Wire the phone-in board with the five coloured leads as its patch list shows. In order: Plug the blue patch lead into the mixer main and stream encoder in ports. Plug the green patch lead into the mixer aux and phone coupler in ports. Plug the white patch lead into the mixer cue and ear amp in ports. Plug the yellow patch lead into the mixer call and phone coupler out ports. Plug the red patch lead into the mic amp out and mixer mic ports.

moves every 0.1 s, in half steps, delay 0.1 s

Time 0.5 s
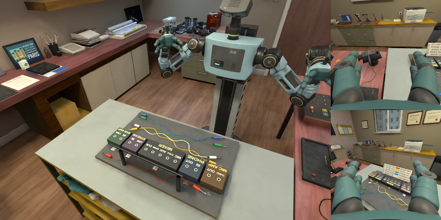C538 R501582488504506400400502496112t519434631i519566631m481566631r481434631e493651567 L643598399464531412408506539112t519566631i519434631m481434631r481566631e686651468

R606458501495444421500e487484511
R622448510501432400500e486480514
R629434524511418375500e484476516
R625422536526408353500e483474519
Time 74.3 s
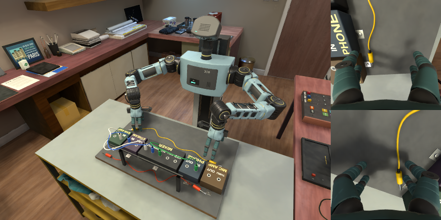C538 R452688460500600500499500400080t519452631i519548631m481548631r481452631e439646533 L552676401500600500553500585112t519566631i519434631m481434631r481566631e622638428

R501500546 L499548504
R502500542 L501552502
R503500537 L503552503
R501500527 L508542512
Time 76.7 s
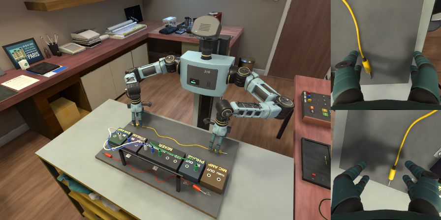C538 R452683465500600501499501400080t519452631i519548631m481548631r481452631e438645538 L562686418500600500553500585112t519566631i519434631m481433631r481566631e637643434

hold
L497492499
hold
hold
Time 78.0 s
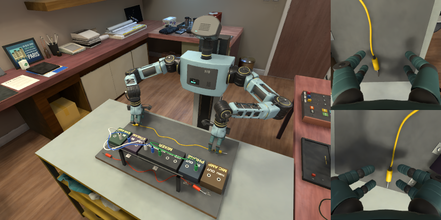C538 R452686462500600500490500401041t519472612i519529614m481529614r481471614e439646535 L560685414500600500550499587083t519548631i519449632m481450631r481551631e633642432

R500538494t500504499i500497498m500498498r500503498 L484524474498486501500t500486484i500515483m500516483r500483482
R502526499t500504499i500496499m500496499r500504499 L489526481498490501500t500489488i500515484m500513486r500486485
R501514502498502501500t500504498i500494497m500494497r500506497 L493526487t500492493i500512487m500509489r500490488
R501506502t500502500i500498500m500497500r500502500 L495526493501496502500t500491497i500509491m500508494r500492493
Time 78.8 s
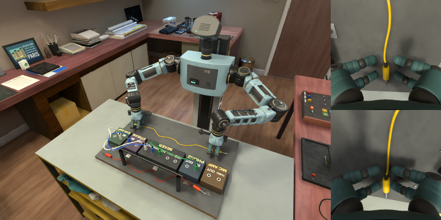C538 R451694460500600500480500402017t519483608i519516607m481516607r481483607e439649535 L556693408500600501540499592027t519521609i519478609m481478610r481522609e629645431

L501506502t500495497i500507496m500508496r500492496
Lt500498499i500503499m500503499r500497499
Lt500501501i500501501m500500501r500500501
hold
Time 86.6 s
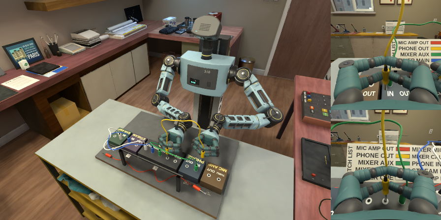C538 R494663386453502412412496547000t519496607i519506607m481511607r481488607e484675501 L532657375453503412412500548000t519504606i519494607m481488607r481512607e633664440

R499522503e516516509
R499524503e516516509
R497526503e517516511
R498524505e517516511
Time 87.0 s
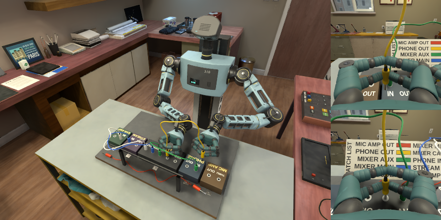C538 R494667386453502412412496547000t519496607i519506607m481511607r481488607e487678503 L532657375453503412412500548000t519504606i519494607m481488607r481512607e633664440

R499528504e519514510
R499526503e516514509
R499528503e513510508
R499526503
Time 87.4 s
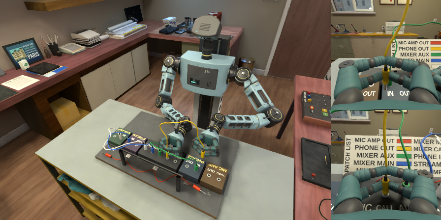C538 R494670386453502412412497547000t519496607i519506607m481511607r481488607e490680504 L532657375453503412412500548000t519504606i519494607m481488607r481512607e633664440

R499522503
hold
hold
hold
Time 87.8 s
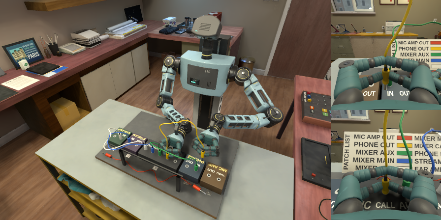C538 R494672386453502412412497547000t519496607i519506607m481511607r481488607e491681505 L532657375452503412412500548000t519504606i519494607m481488607r481512607e633664440

hold
R499508503t500509491i500484485m500483485r500517486
R499504503t500500497i500494494m500492493r500509494
R499500503t500489501i500508500m500503500r500498500
R500498506500500500500t500487502i500513502m500508502r500494502
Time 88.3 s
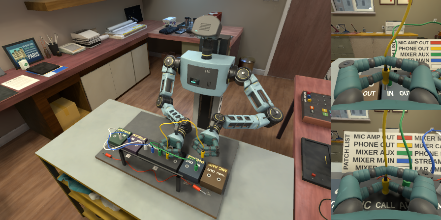C538 R494672386453502412412497547000t519495607i519506607m481512608r481487607e491681505 L532657375453503412412500548000t519504606i519494607m481488607r481512607e633664440

R502498512t500486503i500514503m500508502r500493502
R506496517t500492501i500511502m500507501r500494502
R507494521t500497501i500504501m500505501r500497501
R511492524t500500499i500499500m500501500r500499500
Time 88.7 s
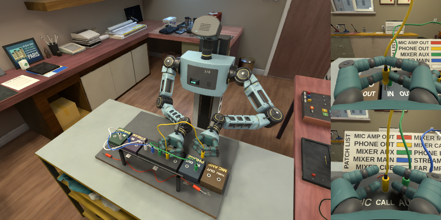C538 R494673387453503412412497547023t519481609i519519609m481519609r481481609e491682506 L532657375453503412412500547000t519504606i519494607m481488607r481512607e633664440

R516488533t500501500i500498500m500499500r500501500
R521484548503498501500
R521476565511492502500e477522536
R517472577521484505500e458520543
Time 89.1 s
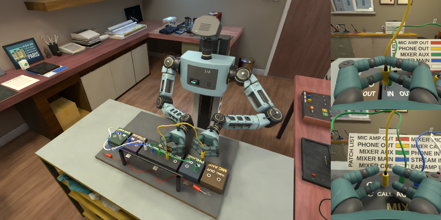C538 R497671393453503412412496546022t519481609i519519609m481520609r481481609e490684508 L532657375452503412412500548000t519504606i519494607m481488607r481512607e633664440

R507470580532476508500
R501472576538472512500
R498472566538472512500
R498476554533474510500
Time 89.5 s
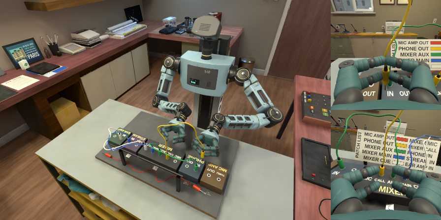C538 R499667405464516408407485534022t519481609i519519609m481519609r481481609e483687515 L532657375452503412412500548000t519504606i519494607m481488607r481512607e633664439

R498482541524480508500
R497488529517486505500
R500492517
hold
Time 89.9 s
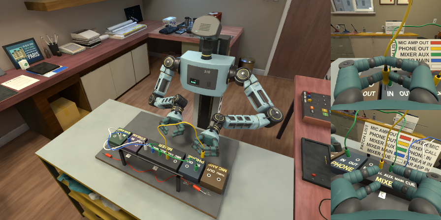C538 R499665410472527408405478522022t519481609i519519609m481519609r481481609e476685518 L532657375452503412412500548000t519504606i519494607m481488607r481512607e633664439

hold
L499498503
L491498505
L482498509e478520504
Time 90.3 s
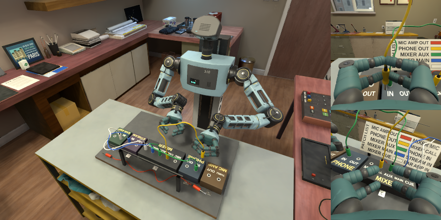C538 R499664411474528408405477520022t519481609i519519609m481519609r481481609e476685518 L532657375453503412412500548000t519504606i519494607m481488607r481512607e633664439

L460500514e456540507
L442502516e433556513
L428510513e416566519
L425518505e410566528
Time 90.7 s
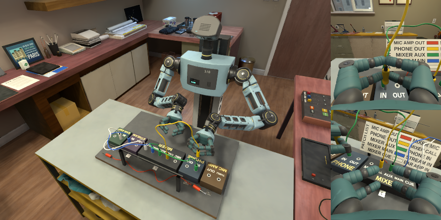C538 R499664411473528408405477520022t519481609i519519609m481519609r481481609e476685518 L526657377452503412412500548000t519504606i519494607m481488607r481512607e627668440

L441524495e422558532
L459526487e443544531
L480522486e463532526
L490516489e477522519
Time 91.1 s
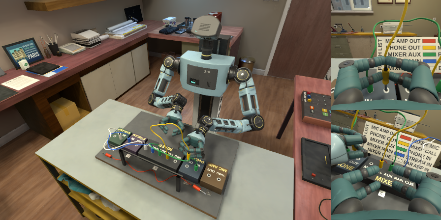C538 R499664411474528408405477520022t519481609i519519609m481519609r481481609e476685518 L517661375453503412412500547000t519504606i519494607m481488607r481512607e615678445

L496508495
hold
hold
hold
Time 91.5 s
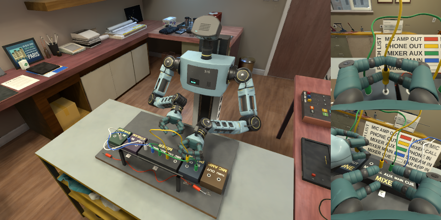C538 R499664411474528408405477520022t519481609i519519609m481519609r481481609e476685518 L516663374453503412412500548000t519504606i519494607m481488607r481512607e612681447

hold
hold
hold
hold
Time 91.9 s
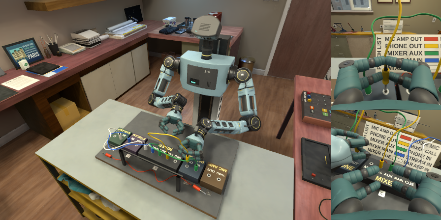C538 R499664411474528408405477520022t519481609i519519609m481519609r481481609e476685518 L516663374453503412412500548000t519504606i519494607m481488607r481512607e612681447

L501500502
L501504502e493510509
L499508503e489516517
L499512503e486520522
L499516503e488520521
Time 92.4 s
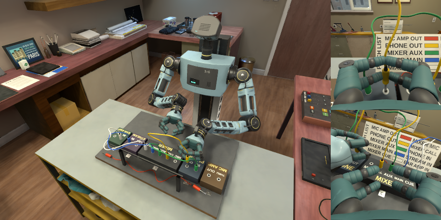C538 R499664411474528408405477520022t519481609i519519609m481519609r481481609e476685518 L516664374452503412412501548000t519504606i519494607m481488607r481512607e612682448

L501520502e490520520
L501522502e491520522
L501522502e491518522
L501524502
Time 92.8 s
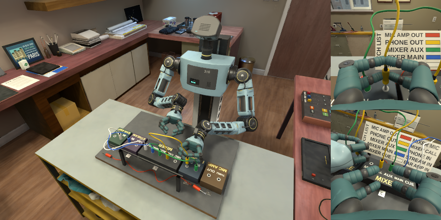C538 R499664411474528408405477520022t519481609i519519609m481519609r481481609e476685518 L516667374452503412412500548000t519504606i519494607m481488607r481512607e610685451

L501526502
L501528502
L501526502e492514520
L501524502e489516523
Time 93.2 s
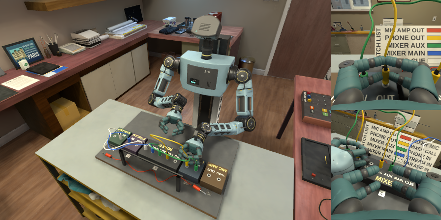C538 R499664411474528408405477520022t519481609i519519609m481519609r481481609e476685518 L516670374452503412412500548000t519504606i519494607m481488607r481512607e609687454

L501522502e488518526
L501516502e491512518
L501516502e496508512
Le498506507
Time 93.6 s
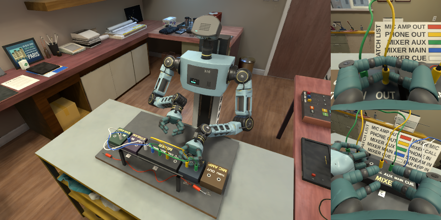C538 R499664411474528408405477520022t519481609i519519609m481519609r481481609e476685518 L516673374452502412412500548000t519504606i519494607m481488607r481512607e608689457

hold
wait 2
Lm500519484
R497500503503500501500 L501512502t500491492i500515486m500517486r500484486
R493496509506498504500 L501506502t500500498i500505494m500509494r500492494
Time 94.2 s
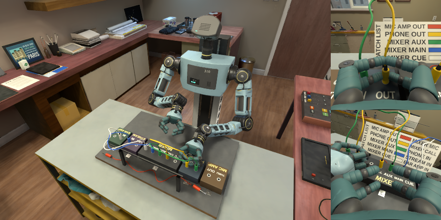C538 R499664412474528408405477520022t519481609i519519609m481519609r481481609e476685518 L516673374452503412412500548000t519504606i519494607m481488607r481512607e608689457

R481492524514496510500 L501502502t500511501i500492500m500497500r500503500
R469486543522492515500e457478509 L501500504t500513502i500487502m500493502r500507502
R453480565534490524500e439468513 L503498508t500514503i500486503m500492502r500507502
R441474586545486531500e428456517 L507492513t500507502i500489503r500506502
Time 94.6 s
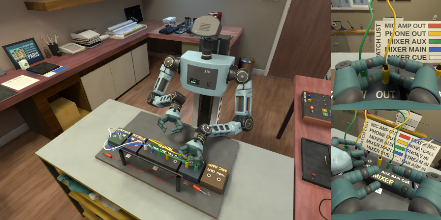C538 R496663414474533409405472517022t519481609i519519609m481519609r481481609e473684518 L516673374453504412412500548008t519512607i519488607m481485608r481515608e608689457

R430470603554480538500e421448522 L510490518i500496501r500502501
R420468611560476543500e418440527 L512490523i500501500m500499500
R412472610561468546500e416436538 L518490532i500502500m500501500
R402476607559460547500e416432555 L527484546499500498500
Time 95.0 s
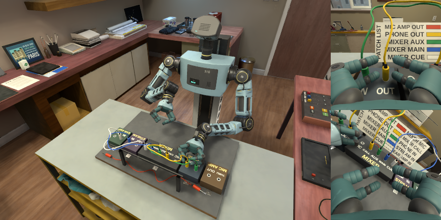C538 R486660429474550417412453499022t519481609i519519609m481519609r481481609e461677522 L517672376452503412412500548024t519519609i519480609m481480609r481519609e609690458

R392482597558448550500 L546474558504504486500
R383488590555436548500 L567460570510508467500e587472476
R377492579555426548500 L587450573516514443500e605442448
R373496573553420547500 L599444575521520427500e605416431
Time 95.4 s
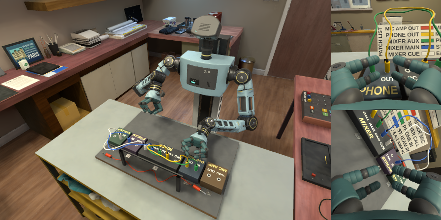C538 R470657445478568430432438461022t519481609i519519609m481519609r481481609e447666533 L523669384452507413413505549022t519519609i519481609m481481609r481519609e617690459

R370498569552416545500 L603444576523524415500e590402426
R369500568550414544500 L605444575526526412500e568398429
R369500568550412544500 L599448571525524415500e541404437
R371500567550410544500 L588452562522522424500
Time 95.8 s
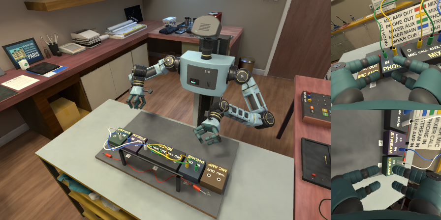C538 R449658456487582444475443422022t519481609i519519609m481519609r481481609e439655548 L539661396451536421426532560022t519520609i519481609m481481609r481519609e633676449

R373502566550408546500 L570462549517518441500
R373504568548406547500 L551472535513512457500
R380506568545400548500 L533482522510508473500
R387506570538396546500
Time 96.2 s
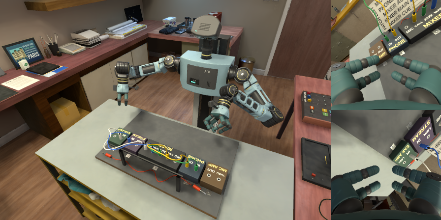C538 R429658467490592462530466411022t519481609i519519609m481519609r481481609e437647553 L551655404460560430448548570022t519520609i519481609m481481609r481519609e636665442

R395508569532390544500
R404508570527388541500 L505498502501500497500
R411508567524384538500 L503498501
R416508568521384535500
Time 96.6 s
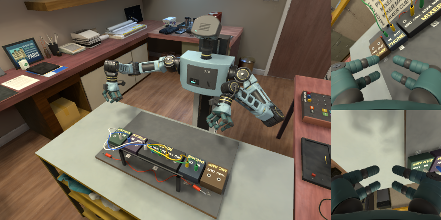C538 R411660478487595472580494441022t519481609i519519609m481519609r481481609e437642558 L553654406463564432452549573022t519519609i519481609m481481609r481519609e635663441

R419510565521384535500
R421510564518386534500
R428508560518394532500
R436506554516406528500
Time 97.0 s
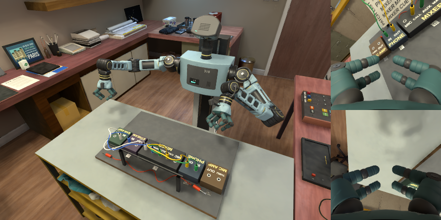C538 R397661488486596474599514500022t519481609i519519609m481519609r481481609e437639565 L553654406463564432452549573022t519519609i519481609m481481609r481519609e635663440

R451504543512426523500
R466502531510448516500
R481500517506468511500
hold
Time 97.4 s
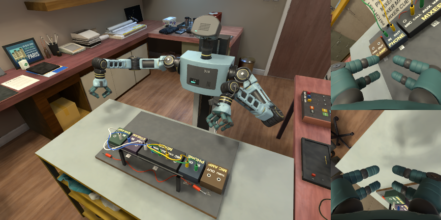C538 R388662495486596475586525545022t519481609i519519609m481519609r481481609e438637568 L553654406463564432452549573022t519519609i519481609m481481609r481519609e635663440

hold
R501498502501498502500
hold
hold
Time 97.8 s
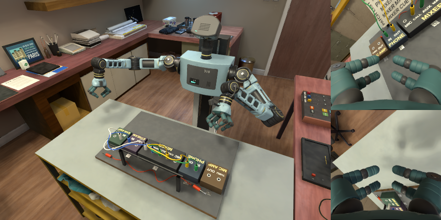C538 R387662497485596475582526551022t519481609i519519609m481519609r481481609e438637568 L553654406463564432452549573022t519519609i519481609m481481609r481519609e635663440

hold
hold
R504498501 L504500501
R508498499 L504502499
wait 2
L504500501
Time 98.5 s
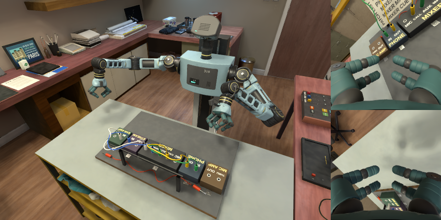C538 R387662496485596475582526551022t519481609i519519609m481519609r481481609e438637568 L553654406463564432452549573022t519519609i519481609m481481609r481519609e635663441

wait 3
Rt500496505i500504505m500503505r500496505
Rt500484516i500516516m500516516r500484516
Rt500469521i500533521m500533521r500467521
Rt500460515i500539516m500539516r500461516
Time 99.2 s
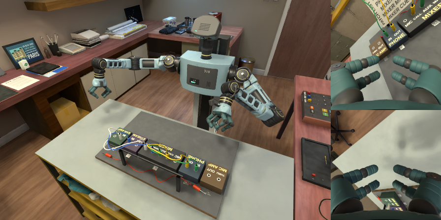C538 R387662496485596475582526551032t519475616i519524615m481524615r481476615e438637568 L553654405463564432452549573022t519519609i519481609m481481609r481519609e636663441

Rt500472506i500532507m500532507r500468507
Ri500519501r500481501
Rt500494500
Rt500497500
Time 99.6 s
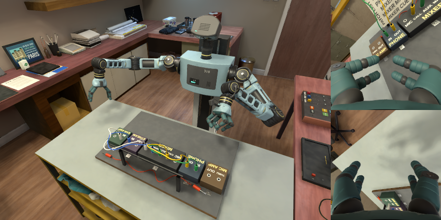C538 R387662496485596475582526551110t519437631i519563631m481563631r481437631e438637568 L553654405463564432452549573022t519519609i519481609m481481609r481519609e636663441

hold
B500498506
B501494517
B501489532
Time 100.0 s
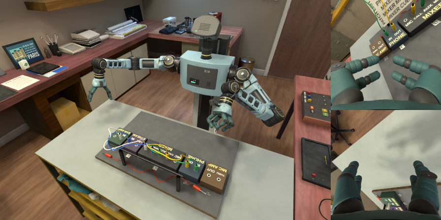C538 R387662495485596475581526552112t519434631i519566631m481566631r481434631e437637568 L554654406464564432451549572022t519519609i519481609m481481609r481519609e636663441

B502484546
B503479559
B504476568
B504474574
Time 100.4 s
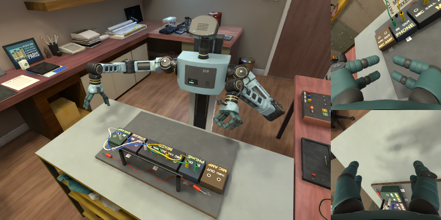C538 R389662473489596473573526563112t519434631i519566631m481566631r481434631e429637554 L566654408474564428442549565022t519519609i519481609m481481609r481519609e641663452

B504473577
B504473578
B504474575
B504476569
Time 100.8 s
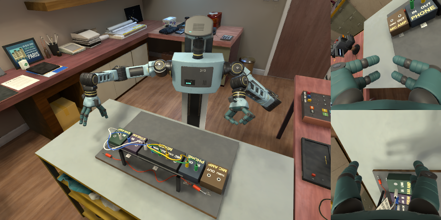C538 R396662439495596472558526577112t519434631i519566631m481566631r481434631e418637528 L584654415490564424429549550022t519519609i519481609m481481609r481519609e648663474

B503479560
B502484549
B501488535
B501493520
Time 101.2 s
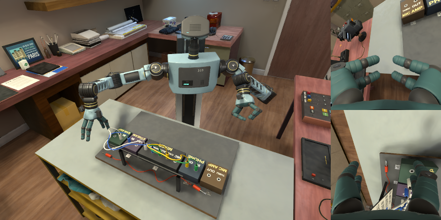C538 R407663416500596471545526586112t519434631i519566631m481566631r481434631e414637505 L596654422503564423422549538022t519519609i519481609m481481609r481519609e649663493

hold
hold
hold
hold
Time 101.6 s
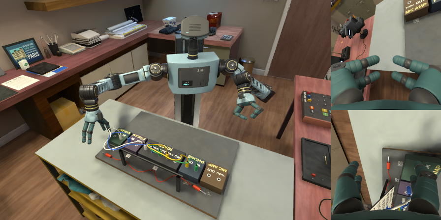C538 R408662413500596471543526587112t519434631i519566631m481566631r481434631e414637500 L597654423504564423421549537022t519519609i519481609m481481609r481519609e649663496

hold
R504500499502500499500t500504500i500495500m500495500r500505500
R509502495504500499500t500512500i500488500m500488500r500512500
R517504488507500495500i500488500m500488500
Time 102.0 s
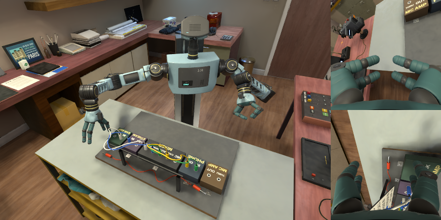C538 R409662413500596471543526587111t519437632i519564631m481563631r481436631e414637500 L597654423504564423421549537022t519519609i519481609m481481609r481519609e649663496

R525508481511502494500t500510500i500489500m500489500r500511500
R532512472514502491500t500510500i500489500m500489500r500511500
R540516464518504490500t500510500i500489500m500489500r500511500
R547518458521504488500t500510500i500489500m500489500r500510500
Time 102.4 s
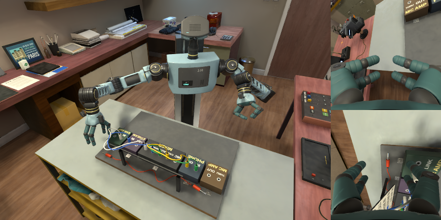C538 R412664410504597477544519588082t519451632i519549631m481549631r481450632e416640494 L597654423504564423421549537022t519519609i519481609m481481609r481519609e649663496

R549520457523504488500t500510500i500489500m500489500r500510500
R547524460522502490500t500510500i500489500m500489500r500511500
R541528466518502491500t500510500i500488500m500488500r500511500
R530532477t500511500i500488500m500488500r500511500
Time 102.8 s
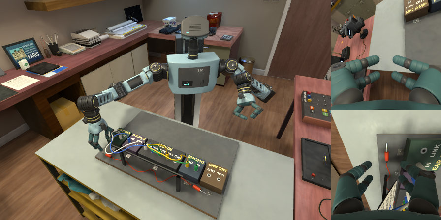C538 R419668403510599489547505588056t519464632i519537631m481536631r481463632e424642480 L597654423504564423421549537022t519519609i519481609m481481609r481519609e649663496

R517536488t500512500i500488500m500488500r500512500
R509538495502500499500t500512499i500488499m500488499r500513499
R504538501t500507499i500494499m500494499r500506499
R503538501t500504500i500495500m500495500r500506500
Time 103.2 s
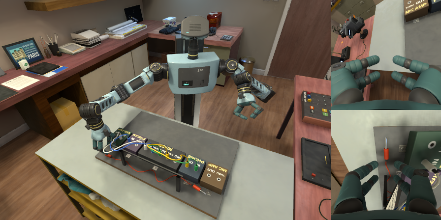C538 R422674400512599493547500588029t519478631i519523631m481523631r481476631e428643476 L597654423504564423421549537022t519519609i519481609m481481609r481519609e649663496

R501536504t500504499i500495499m500495499r500506499
R501536502t500512496i500483494m500483494r500518494
R501536502t500504499i500494499m500494499r500506499
R501538502t500497501i500503501m500503501r500497501
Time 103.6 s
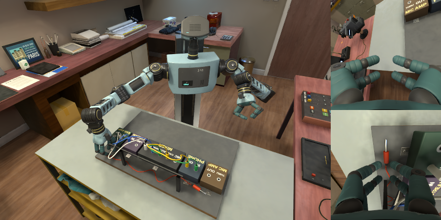C538 R422680400512599493547500588010t519487629i519513629m481513628r481487629e428645477 L597654423504564423421549537022t519519609i519481609m481481609r481519609e649663496

R501536502i500508503m500508503
R501532504
R501526504
R501518504
